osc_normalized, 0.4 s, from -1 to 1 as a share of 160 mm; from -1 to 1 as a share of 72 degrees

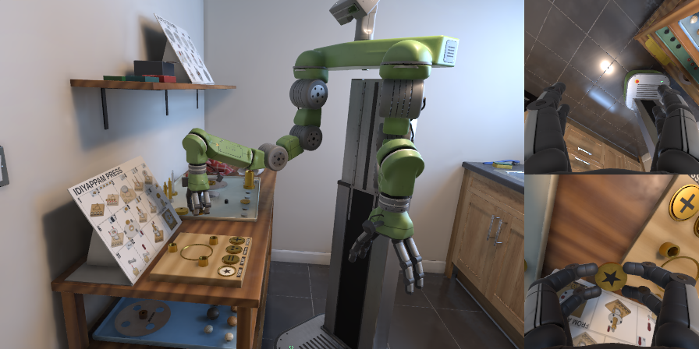R 538 -229 942, 0 0 -100, 16 99 0, 30, tips 18 -24 130, 18 22 130, -18 21 130, -18 -22 131. L 357 389 988, 0 0 -100, 0 -100 0, 126, tips 18 74 147, 18 -74 147, -18 -74 147, -18 74 147. Base. Camera 968 761 1378, -56 -79 -26, -82 57 4

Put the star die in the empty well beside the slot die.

[-0.003, 0.010, 0.004, 0.000, 0.000, 0.000, 0.75, 0.000, 0.000, 0.000, 0.000, 0.000, 0.000, 0.000, 0.000, 0.000, 0.000, 0.000, 0.000, -0.003, 0.010, -0.003, 0.000, 0.000, 0.000, -1.00, 0.000, 0.000, 0.000, 0.000, 0.000, 0.000, 0.000, 0.000, 0.000, 0.000, 0.000, 0.000, 0.013, -0.032, 0.014]
